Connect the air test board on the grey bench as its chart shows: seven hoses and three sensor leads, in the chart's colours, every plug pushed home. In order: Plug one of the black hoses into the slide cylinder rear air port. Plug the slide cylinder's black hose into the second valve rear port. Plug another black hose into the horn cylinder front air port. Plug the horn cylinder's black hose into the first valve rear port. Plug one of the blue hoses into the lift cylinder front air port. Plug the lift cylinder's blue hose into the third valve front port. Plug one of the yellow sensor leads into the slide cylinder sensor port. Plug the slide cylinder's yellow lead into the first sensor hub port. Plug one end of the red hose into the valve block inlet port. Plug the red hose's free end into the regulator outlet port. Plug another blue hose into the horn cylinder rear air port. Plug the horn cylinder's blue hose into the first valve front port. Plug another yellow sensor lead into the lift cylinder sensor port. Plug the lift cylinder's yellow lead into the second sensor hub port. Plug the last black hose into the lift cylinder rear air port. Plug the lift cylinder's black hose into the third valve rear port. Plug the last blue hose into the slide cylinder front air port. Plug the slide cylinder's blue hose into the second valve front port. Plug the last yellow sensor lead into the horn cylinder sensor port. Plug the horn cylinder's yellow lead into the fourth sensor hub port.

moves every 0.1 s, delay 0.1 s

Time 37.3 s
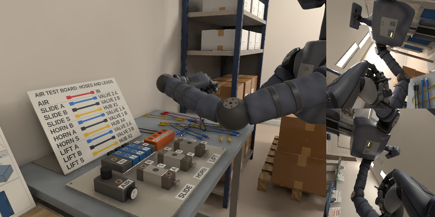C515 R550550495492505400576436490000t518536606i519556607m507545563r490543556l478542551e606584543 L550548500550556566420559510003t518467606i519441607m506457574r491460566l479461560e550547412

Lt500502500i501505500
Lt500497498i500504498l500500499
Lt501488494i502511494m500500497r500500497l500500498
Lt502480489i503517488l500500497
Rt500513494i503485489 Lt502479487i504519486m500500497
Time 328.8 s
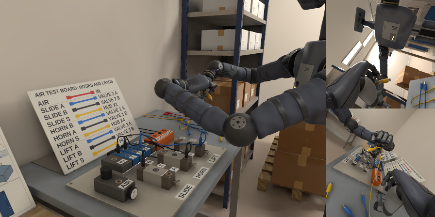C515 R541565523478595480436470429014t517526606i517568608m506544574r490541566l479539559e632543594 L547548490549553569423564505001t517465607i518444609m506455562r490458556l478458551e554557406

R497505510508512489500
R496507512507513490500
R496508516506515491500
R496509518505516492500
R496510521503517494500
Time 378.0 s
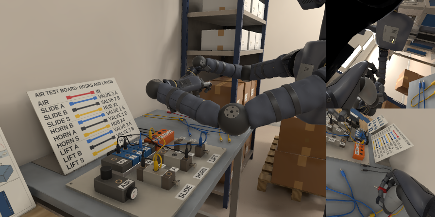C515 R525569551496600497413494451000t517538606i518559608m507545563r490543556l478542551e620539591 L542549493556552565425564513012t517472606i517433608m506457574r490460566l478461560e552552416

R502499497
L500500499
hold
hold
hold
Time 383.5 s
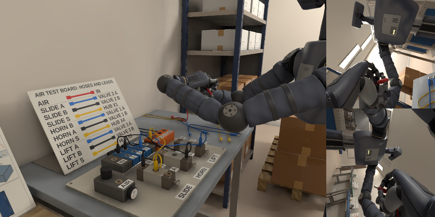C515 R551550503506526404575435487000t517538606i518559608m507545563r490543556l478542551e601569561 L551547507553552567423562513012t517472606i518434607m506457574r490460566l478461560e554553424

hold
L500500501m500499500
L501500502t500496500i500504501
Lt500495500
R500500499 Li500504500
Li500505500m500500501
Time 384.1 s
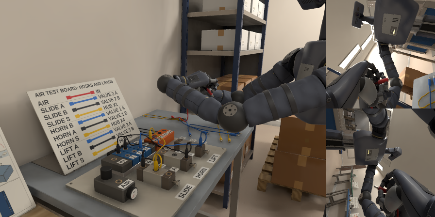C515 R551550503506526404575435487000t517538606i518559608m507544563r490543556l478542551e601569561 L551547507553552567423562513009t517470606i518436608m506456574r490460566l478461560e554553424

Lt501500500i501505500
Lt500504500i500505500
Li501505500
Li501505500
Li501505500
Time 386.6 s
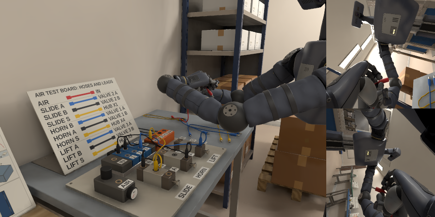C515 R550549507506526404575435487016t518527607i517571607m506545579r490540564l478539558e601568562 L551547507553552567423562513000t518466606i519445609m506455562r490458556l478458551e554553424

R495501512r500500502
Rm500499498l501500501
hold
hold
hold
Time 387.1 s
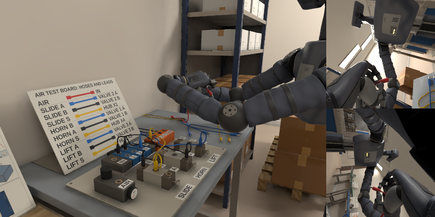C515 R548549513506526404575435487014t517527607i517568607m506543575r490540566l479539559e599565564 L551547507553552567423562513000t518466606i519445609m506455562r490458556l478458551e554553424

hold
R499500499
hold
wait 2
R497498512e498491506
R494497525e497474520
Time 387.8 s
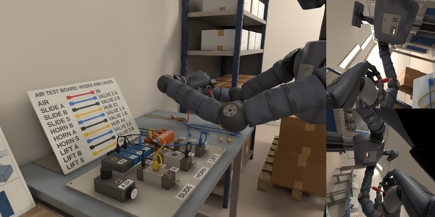C515 R548549513506526404575435487014t517527607i517568607m506543575r490540566l479539559e599565563 L551547507553552567423562513000t518466606i519445609m506455562r490458556l478458551e554553424

R493499528502503497500e502471526
R493502525505508494500e508483521
R494503517508512492500 L500499500
R496504511509513491500
R497504509508513490500
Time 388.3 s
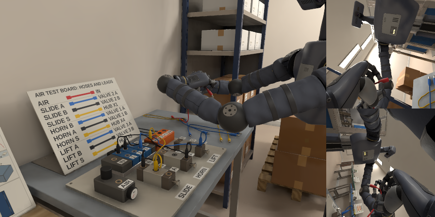C515 R544550525498533405568431475014t517527607i517568607m506543575r490540566l479539559e602555574 L551547507553552567423562513000t518466606i519445609m506455562r490458556l478458551e554553424

R497504509508514490500
R497504508508514491500
R497504508508513491500e518501510
R497503508508513491500e517505506
R496504508508514491500e517504507
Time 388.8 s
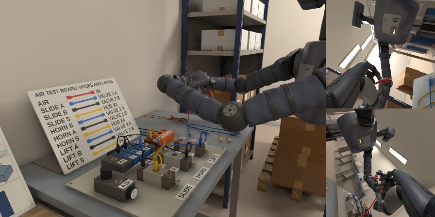C515 R542552530483549414545426449014t517527607i517568607m506543575r490540566l479539559e612555581 L551547507553552567423562513000t518466606i519445609m506455562r490458556l478458551e554553424

R496504509508514490500
R497503509508513490500
R497503508508513491500
R496504507508513491500
R496504508508513491500
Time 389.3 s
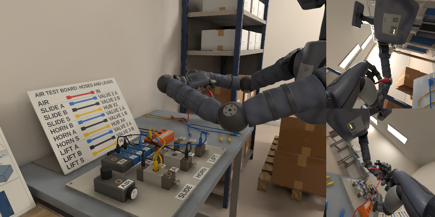C515 R539555536473565429515430430014t517527607i517568607m506543575r490540566l479539559e621553587 L551547507553552567423562513000t518466606i519445609m506455562r490458556l478458551e554553424

R496504508508513491500
R496504508508514491500
R496503508508514491500
R495503507508513491500
R495504507508513491500
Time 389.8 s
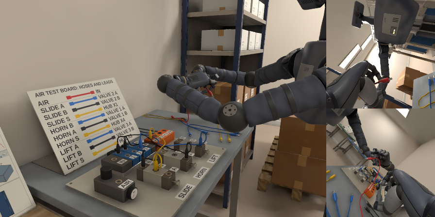C515 R537558541470580448484442420014t517527607i517568607m506543575r490540566l479539559e628547592 L551547507553552567423562513000t518466606i519445609m506455562r490458556l478458551e554553424

R495504508508513491500
R495504508508513491500
R495503507508514491500
R495504507508514490500e500485504
R495504508508513490500
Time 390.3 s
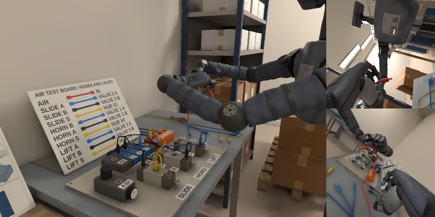C515 R534561546475591468454460421014t517527607i517568607m506543575r490540566l479539559e630540594 L551547507553552567423562513000t518466606i519445609m506455562r490458556l478458551e554553424

R495504508508513491500
R495505507508513491500
R494505508508513491500 Li505522483r500499500
R492507512508514491500
R490509516507515492500
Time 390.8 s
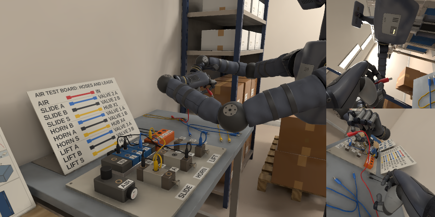C515 R531564551488598487430482431014t517527607i517568607m506543575r490540566l479539559e628535595 L551547507553552567423562513000t518466606i519445609m506455562r490457556l478458551e554553424

R488512521506516493500
R486515526505516494500
R484518532503517496500
R482520537502518498500
R481522539502517498500
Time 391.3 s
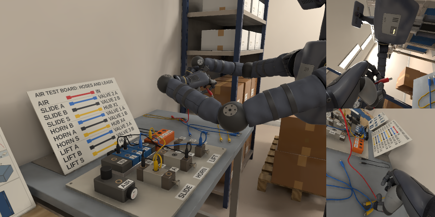C515 R525572565499600498411498455014t517527607i517568607m506543575r490540566l479539559e623535593 L551547507553552567423562513001t518466606i519445609m506455562r490457556l478458550e554553424

R480523541501517499500
R481527537501515500500
R485532529501512501500
R491533518500507501500e495509495
R497531507500503501500e498508497
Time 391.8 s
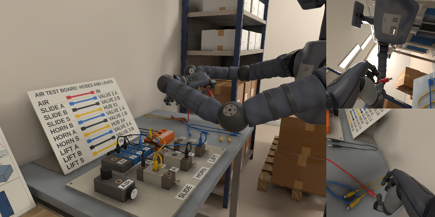C515 R515586585501600500401501483014t517527607i517568607m506543575r490540566l479539559e617539590 L551547507553552567423562513001t518466606i519445609m506455562r490457556l478458550e554553424

R500521501
R501509500
R500501500
hold
hold
R501505499501502500500
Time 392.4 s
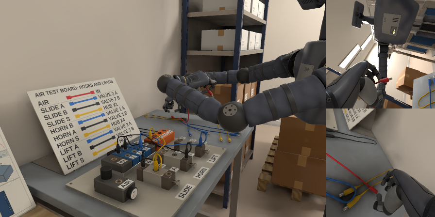C515 R514595587500600500401500486014t517527607i517568607m506543575r490540566l479539559e617542589 L551547507553552567423562513001t518466606i519445609m506455562r490457556l478458550e554553424

R503512499501506500500
R503517499
R502519499500502500500
R500514499
hold
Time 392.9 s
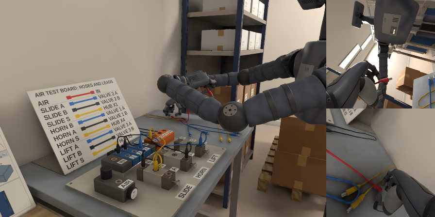C515 R515602587500600500400500492014t517527607i517568607m506543575r490540566l479539559e618544589 L551547507553552567423562513001t518466606i519445609m506455562r490457556l478458550e554553424

hold
Rt500504500i500496501
R500500500
Ri500495500
Rt500502500i501495500
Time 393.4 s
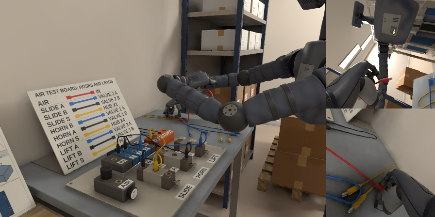C515 R515603587500600500400500492009t518530607i517565608m506543575r490540566l479539559e617545588 L551547507553552567423562513001t518466606i519445609m506455562r490457556l478458550e554553424

Rt500502500i501495500
Rt500502500i501495500
Rt500503500i500495500
Rt500503500i500495500
Rt500501499i500499499
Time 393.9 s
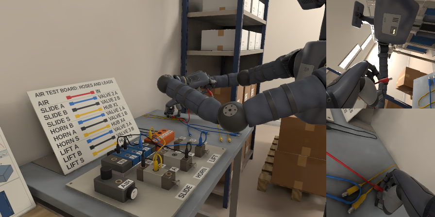C515 R515604587500600500400500492003t517533607i518558608m506543574r490540566l479539559e617545588 L551547507553552567423562513001t518466606i519445609m506455562r490457556l478458550e554553424

Rt501507495i502492495m500500498r500500498l500500499
Rt502515490i503485490m500500497r500500497l500500497
Rt503519488i504482488m500500497
R500495500499500500500m500500497r500500497 L497500497500499501500
R500481500496499500500t502519490i503482489m500500497r500500497l501501498 L489501489499495503500
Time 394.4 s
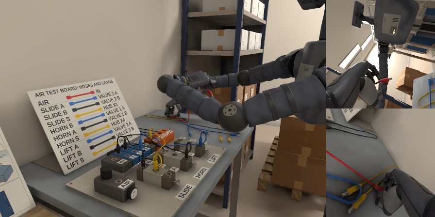C515 R515604587500600500400500492000t518535605i519556606m506543571r490540563l479539557e617545588 L551547507553552567423562513001t518466606i519445609m506455562r490457556l478458550e554553424

R500466499493498501500m500500497l501501498 L480501481498490504500
R500459492490497501500m500500497r500500497l500501498 L473502474497486505500
R500459483487497501500t503519489i504481488m500500497l500500498 L470503470496484507500
R499465470485496501500m500500497r500501497l500500498 L469502470496484507500e497497462
R499472459483496501500 L468502471497484507500e499496464
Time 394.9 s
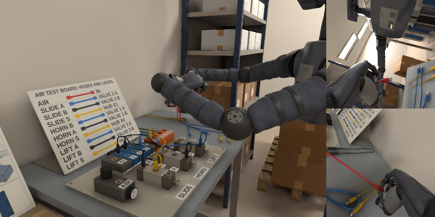C515 R515585581498598482401496488000t517536605i519556607m506543567r490540559l479540554e618541590 L537549495531560574416554491001t518466606i519445609m506455562r490457556l478458550e552553410

R499476454483496501500i504482487m500500497r500501498l500501498 L468503471497484507500e501497467
R500479453483496502500 L469503471496484506500e502496469
R500480452483496502500 L469503471496484506500
R499479452483495501500m500502499r499501499l500501499e494504496 L468503471496484507500
R499479452483495501500 L468503472496484507500
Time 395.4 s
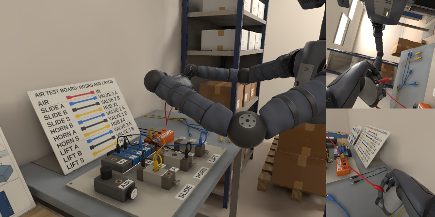C515 R514572554498588452402488482000t517536605i519556607m506543563r490541557l478541552e617542589 L518551479500567574418542462001t518466606i519445609m506455562r490457556l478458550e553551392

R499479452483496502500 L469502472497484507500
R499480452483496502500 L469503472497484507500
R499480452483496501500 L469504472496484507500
R499480451483496501500 L468504472496484507500e505493480
R499480451483496502500 L468503473496484507500
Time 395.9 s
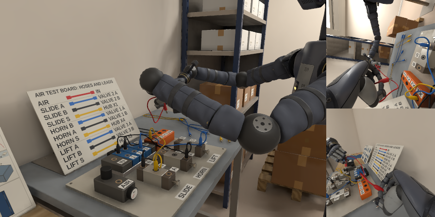C515 R513559526501568427404479479000t517536605i519556607m506545563r490542556l478542551e612547585 L499553464469570564429528435001t518466606i519445609m506455562r490457556l478458550e555549380

R499480451483496502500 L468503473496483507500
R499481452484496501500e485514483 L469504473496483507500
R499480452484496502500e484514481 L469504473496484507500
R498480451483496502500e484517477 L468504473496484507500
R498481451483496502500e483519473 L467504473496484507500
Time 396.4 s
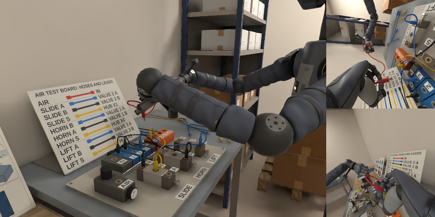C515 R512547498506542410407469480000t517536605i519556607m506545563r490542556l478542551e605555576 L480555448443568545450514415001t518466606i519445609m506455562r490457556l478458550e558547372

R499481451483496502500e483520469 L468504473497484507500
R499481450483496501500e483520465 L469506474497484507500
R499480450483496501500e483519461 L471512476496485506500
R499481450484496502500 L477521481497488505500
R499482452484496502500 L484529487498492504500
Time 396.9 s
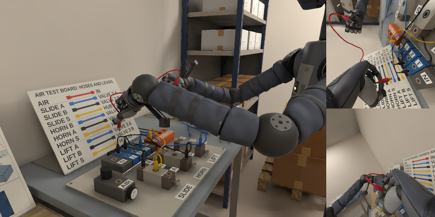C515 R512535470513512402410461483000t517536605i519556607m506545563r490542556l478542551e595566558 L461560433425563521475504403001t518466606i519445609m506455562r490457556l478458550e559546369

R499485459486497501500 L492533493499495502500
R499488470490498500500 L497532498
R500493485495499500500 L500529500
L501524501
L500513501
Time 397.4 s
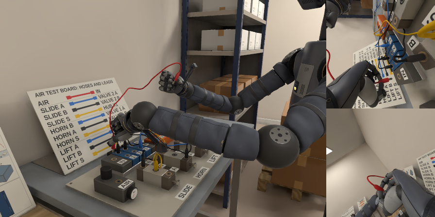C515 R511528454517494402411457487000t517536605i519556607m506545563r490542556l478542551e590572538 L458577430422561516481502402001t518466606i519445609m506455562r490457556l478458550e561553370

hold
hold
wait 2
L500501500500500499500
L500503500500500497500
L500504500500500496500
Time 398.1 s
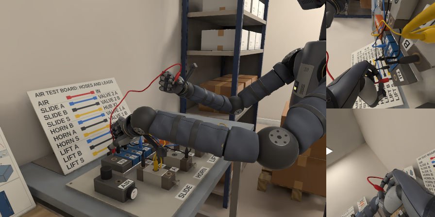C515 R511528454517494402411457487000t517536605i519556607m506545563r490542556l478542551e590572538 L458579430423561516481502402001t518466606i519445609m506455562r490457556l478458550e561554371

L500504500500500497500
L500506500
Rt503518490i504481486r500501499 L501508500
L501505500
hold
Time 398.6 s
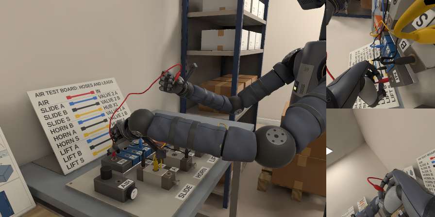C515 R511528454517494402411457487000t517536605i519556607m506545563r490542556l478542551e590572538 L458582430425564516481503402001t518466606i519445609m506455562r490457556l478458550e561555373

hold
L500504500
L499508499
L499510498
L500512498e500501500
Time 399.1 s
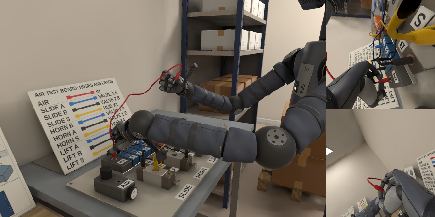C515 R511528454517494402411456487000t518535606i519556607m506545563r490543556l478542551e590572538 L458583430425564516481503402000t517465606i519445609m506455562r490457556l478458550e561555373

L499512497
L499514497
L499517496
L499519496
hold
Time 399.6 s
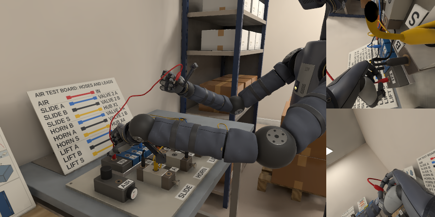C515 R512528454517494402411456487000t518535606i519556607m506545563r490543556l478542551e590572538 L458585430425563517481504402000t516465605i519445609m506455562r490457556l478458550e561555373

hold
hold
hold
L500508497
L500502498
L500499500
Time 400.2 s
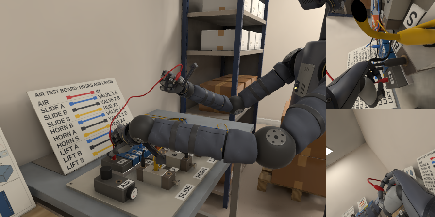C515 R512528454517494402411456487000t518535606i519556607m506545563r490543556l478542551e590572538 L458585430425564516481503402000t516465606i519445609m506455562r490457556l478458550e561555374

L501497500
L501497500
L501497500500500500500
Lt503481488i505521485
Lt503480487i505522484
Lt503481488i505521485
Lt503482489i505520486
L501497500t502486492i504517489r500500499
L501496499t501490495i503513493
